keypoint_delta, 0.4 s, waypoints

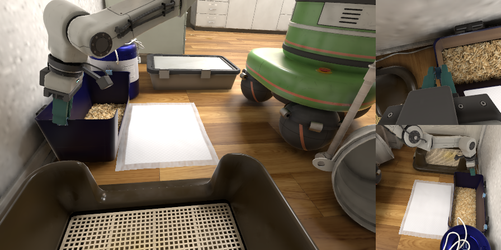R -301 270 448, -31 95 -3, -12 0 99, 15. Camera 437, 3 52 85, 100 -6 0

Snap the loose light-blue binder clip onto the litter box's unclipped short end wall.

R506514505498501514502501485
